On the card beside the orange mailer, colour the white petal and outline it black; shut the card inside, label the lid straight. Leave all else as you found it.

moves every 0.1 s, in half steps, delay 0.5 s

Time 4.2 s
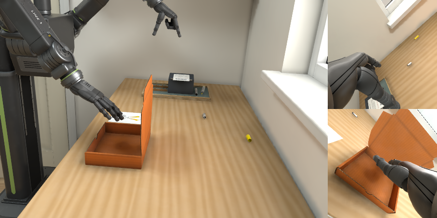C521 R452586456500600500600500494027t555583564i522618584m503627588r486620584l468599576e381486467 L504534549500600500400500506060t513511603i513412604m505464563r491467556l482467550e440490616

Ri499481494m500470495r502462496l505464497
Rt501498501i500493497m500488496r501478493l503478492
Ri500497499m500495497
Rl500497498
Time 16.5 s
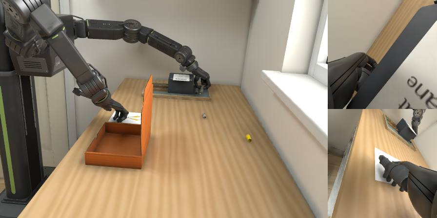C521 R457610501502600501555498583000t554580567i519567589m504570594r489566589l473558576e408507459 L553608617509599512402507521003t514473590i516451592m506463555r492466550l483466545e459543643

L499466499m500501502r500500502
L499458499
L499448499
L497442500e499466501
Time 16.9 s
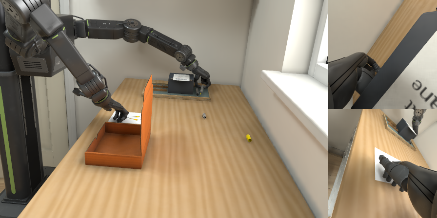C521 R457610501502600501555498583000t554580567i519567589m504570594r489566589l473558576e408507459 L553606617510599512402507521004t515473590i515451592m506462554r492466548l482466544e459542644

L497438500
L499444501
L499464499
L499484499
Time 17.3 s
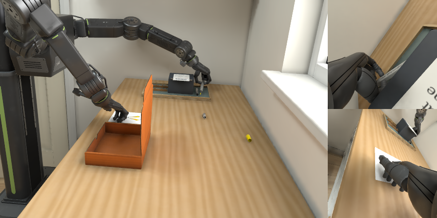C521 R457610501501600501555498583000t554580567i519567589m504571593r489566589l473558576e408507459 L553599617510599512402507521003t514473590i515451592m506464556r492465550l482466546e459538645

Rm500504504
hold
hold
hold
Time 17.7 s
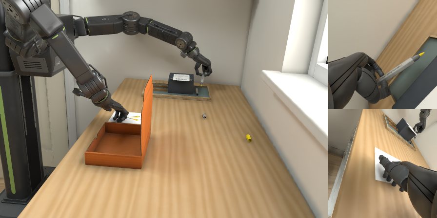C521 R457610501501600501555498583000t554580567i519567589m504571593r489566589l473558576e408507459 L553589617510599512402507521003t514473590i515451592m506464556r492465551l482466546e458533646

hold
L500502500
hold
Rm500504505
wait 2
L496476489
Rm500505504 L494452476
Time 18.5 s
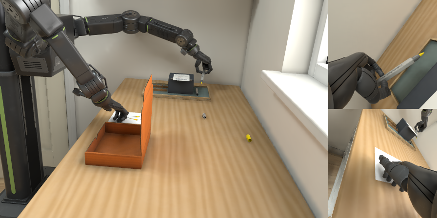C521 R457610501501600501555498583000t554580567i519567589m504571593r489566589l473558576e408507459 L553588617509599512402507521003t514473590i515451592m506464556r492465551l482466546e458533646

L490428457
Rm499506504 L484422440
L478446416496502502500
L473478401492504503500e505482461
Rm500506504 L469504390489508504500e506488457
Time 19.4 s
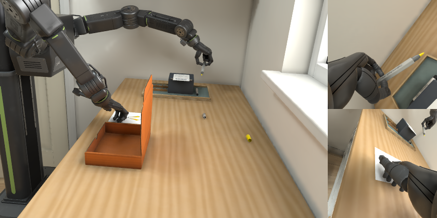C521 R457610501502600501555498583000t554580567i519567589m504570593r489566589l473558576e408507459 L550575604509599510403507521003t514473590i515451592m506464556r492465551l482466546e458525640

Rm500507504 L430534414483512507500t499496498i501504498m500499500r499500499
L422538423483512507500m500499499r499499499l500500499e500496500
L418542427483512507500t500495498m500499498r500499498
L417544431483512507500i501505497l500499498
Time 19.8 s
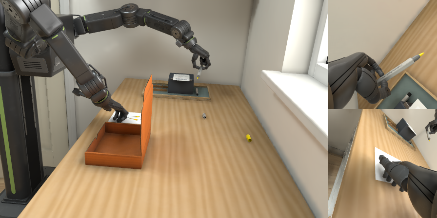C521 R457610501502600501555498583000t554580567i519567589m504570593r489566589l473558576e408507459 L543577584508600503404506526003t514473590i515451592m506464556r492465551l482466546e459524634

L415544433482512508500t501495498i501506497m500500498r500499498
L415544436484512509500
L421544438485510508500
L440544453489508506500e506522487
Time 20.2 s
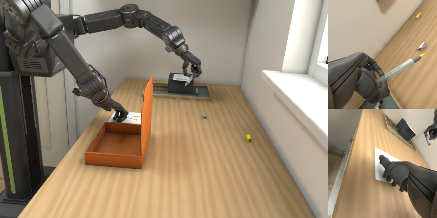C521 R457610501501600501555498583000t554580567i519567589m504570593r489566589l473558576e408507459 L530584568504600494405506532003t513473590i515451592m506463556r491465550l482466545e459524634

L461544471492506503500e505520488
L481532488t500496499i501504498
Lt500498500i500503499m500500501r500501501l501500501
Rm499507504 Lt500497499m500500502r500501502l501501501
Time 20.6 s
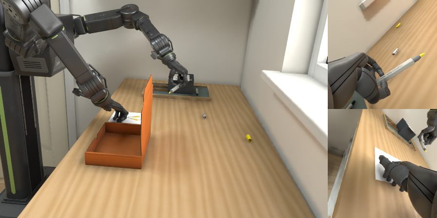C521 R457610501502600501555498583000t554580567i519567589m504571593r489566589l473558576e408507459 L515592555499599483408505538003t514473590i516452592m506463553r491464548l482465543e459526634

Lm500500503l500501502
hold
hold
hold
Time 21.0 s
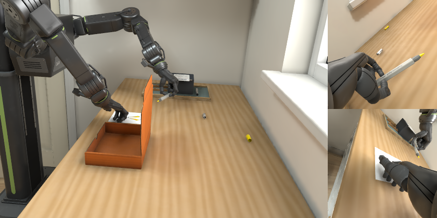C521 R457610501502600501555498583000t554580567i519567589m504571593r489566589l473558576e408507459 L508599549496598479409505541003t514473590i516452592m506463553r491464548l482465543e460529632

hold
L501500501
hold
Rm500507505 L500500503
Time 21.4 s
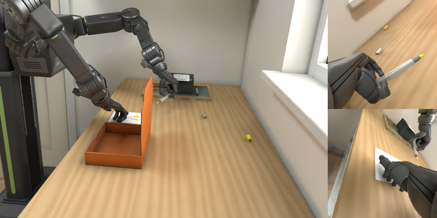C521 R457610501502600501555498583000t554580567i519567589m504571593r489566589l473558576e408507459 L508599549496598479409505541003t514473590i515452592m506463556r492465550l482466545e460529632

hold
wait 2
L500518500496500502500
L500536500495500503500
L499548501493500505500
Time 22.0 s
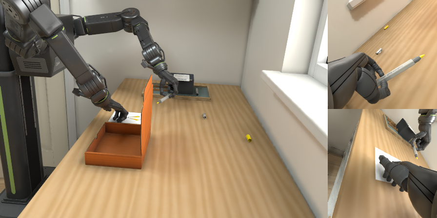C521 R457610501502600501555498583000t554580567i519567589m504571593r489566589l473558576e408507459 L508599549496598479409505541003t514473590i515452592m506463556r492465550l482466545e460529632

L499544501493500502500
L499536501
Rm500508504 L499528501497500500500t500498499i500502499m500500501r500500501
L499516501t500499500i500501500m500500501
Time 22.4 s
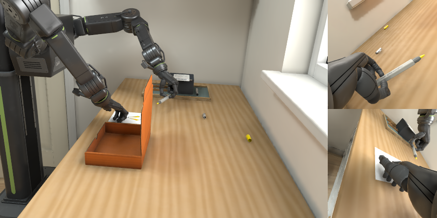C521 R457610501502600501555498583000t554580567i519567589m504571593r489566589l473558576e408507459 L508602549495597477409505540003t514473590i515452592m506463556r492465550l482466545e460532632

Lt500501500i500499500m500500499r500500499
L500502500t500502500m500500499r500500499
Lt500503500i500498500
Lt500503500i500497500
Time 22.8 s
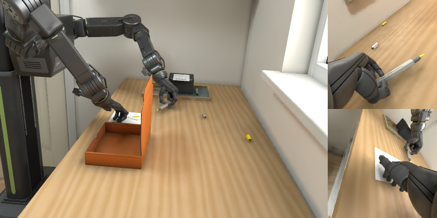C521 R457610501502600501555498583000t554580567i519567589m504571593r489566589l473558576e408507459 L508609549494596474409505540003t514473590i515451592m506463556r492465550l482466545e461537633

Lt500505500i499493499m500500501r500500501l500500501
Rm500507504 Lt500505500i499492499m500501504r500500502l501501502
Lt500503500m500500505
Lm500500504r500500502l501501502
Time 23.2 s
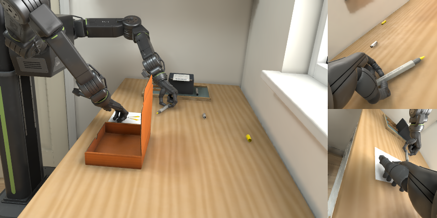C521 R457610501502600501555498583000t554580567i519567589m504571593r489566589l473558576e408507459 L508610549494596474409505540005t514475590i515450592m506463556r492465550l482466545e461538633

Lm500500503l500501502
Lr500500502
hold
Lr500500502l500500501
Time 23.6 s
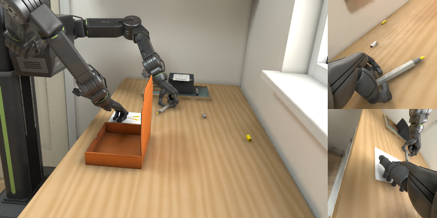C521 R457610501502600501555498583000t554580567i519567589m504571593r489566589l473558576e408507459 L508610549494596474409505540014t514480590i514442592m506463559r492465551l482467547e461538633

L499498501
L499498499508500497500
L495496493514500493500r500501501
L489498479519500490500e504504466
L484498467519500490500
L479498455521500492500
L476498449518500492500
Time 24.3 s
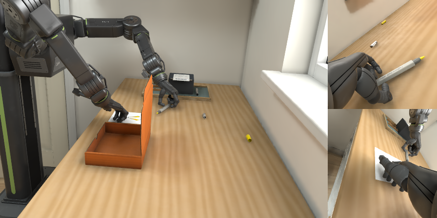C521 R457610501502600501555498583000t554580567i519567589m504571593r489566589l473558576e408507459 L508610549494597475409505540015t514480590i514441592m506463562r492465555l482468550e461538632

L476498449518500492500
L476500455515500492500
L484500470511500494500
hold
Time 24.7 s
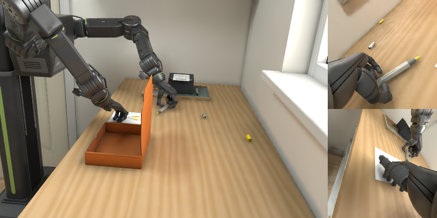C521 R457610501502600501555498583000t554580567i519567589m504571593r489566589l473558576e408507459 L507610545499599486409505541015t514480590i514441592m506463562r492466555l482468550e461538625

hold
hold
L499506501
L499512501t501498500i500503500
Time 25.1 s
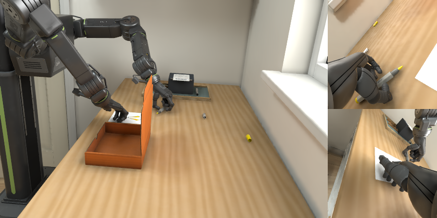C521 R457610501502600501555498583000t554580567i519567589m504571593r489566589l473558576e408507459 L503610537504600497409505542015t514480590i514441592m506463562r492466555l482468550e461537615

L499512501t501495500i501505500
Rm499506505
Li501505500
Li500505500
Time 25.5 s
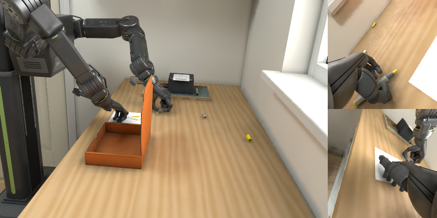C521 R457610501502600501555498583000t554580567i519567589m504571593r489566589l473558576e408507459 L502610536505600498409505542015t514480590i514441592m506463562r492466555l482468550e461537614

Li500505500
Lt500498500i500505500
Rm500507504 Lt500501500i500501499
Lt500498499i500502498m500500499r500500499l501499499
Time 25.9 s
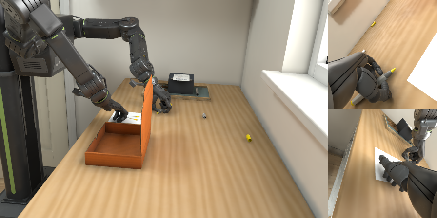C521 R457610501502600501555498583000t554580567i519567589m504571593r489566589l473558576e408507459 L502611536505600498409506542008t514476590i515447592m506463562r492466555l482468550e461538614

Lt501496499i501504498m500500497r500500497l501500498
Ll501500498
Lt501496499m500500497l501500498
Rm501506504 Li501505498m500500497r500500498l501500498
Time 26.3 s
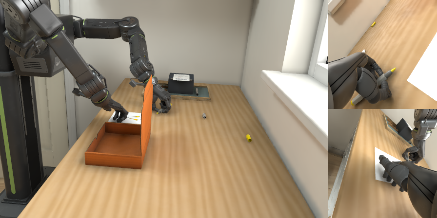C521 R457610501502600501555498583000t554580567i519567589m504571593r489566589l473558576e408507459 L502611536505600498409506542005t514475590i515451592m506463562r492466555l482468550e461538614

Lr500500498
Lt500496499m500500497r500500498l500500498
hold
Lt500495499i500505498m500500497r500500498l500500498
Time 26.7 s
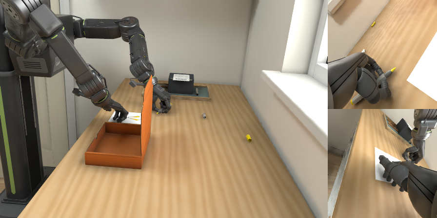C521 R457610501502600501555498583000t554580567i519567589m504571593r489566589l473558576e408507459 L502611536505600498409505542004t515474590i516451591m506463559r492466553l483467548e461538614

L501496501t501493498i501507497r500500498l500499499
Rm500506504 L500486500t501492497m500499498l500499499
L497470500500504497500t501491497i501508497r500499498e499476501
L493458499501508493500t501491496i501508497l500499499
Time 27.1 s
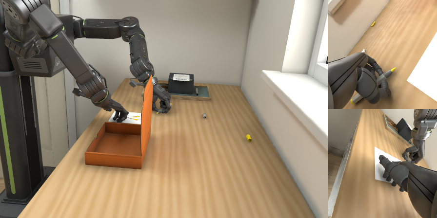C521 R457610501502600501555498583000t554580567i519567589m504571593r489566589l473558576e408507459 L502611536505600498409505542004t515474590i516451591m506463556r492466551l483467545e461538614

L487460497506520484500
L483472493509530478500t501491496r499499499e499486513
Rm499507505 L480482490510536474500e502504515
L480486490510538471500
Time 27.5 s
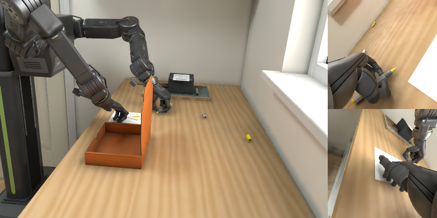C521 R457610501502600501555498583000t554580567i519567589m504571593r489566589l473558576e408507459 L502609536505600498410506542003t515474590i515452591m506463553r492466549l482466544e461537614

L477486490509540468500
L477488490509540468500
L477488490510540471500
L478490491510538471500e503510518
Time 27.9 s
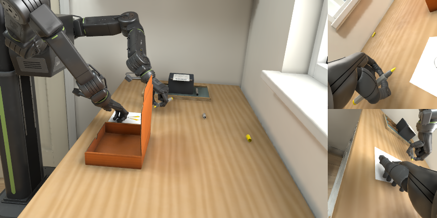C521 R457610501502600501555498583000t554580567i519567589m504571593r489566589l473558576e408507459 L500603534517598501419514557003t515474590i515452591m506462553r491465547l482466543e460533616

Rm500508504 L478492491510538471500e504518520
L478494491510538471500e502512515
L481500491507534474500e502510510
L484508494506528478500e502512507
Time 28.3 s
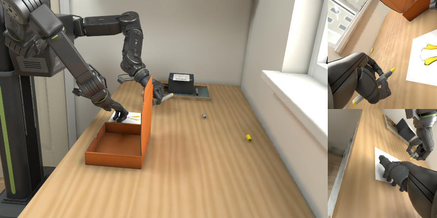C521 R457610501502600501555498583000t554580567i519567589m504570593r489566589l473558576e408507459 L496601532537593500439524576003t515474590i515452591m506462553r491465547l482466543e461532618

Rm501508504 L490522496503518487500e502518504
L494530500e503536503
L499524501
Rm500507505
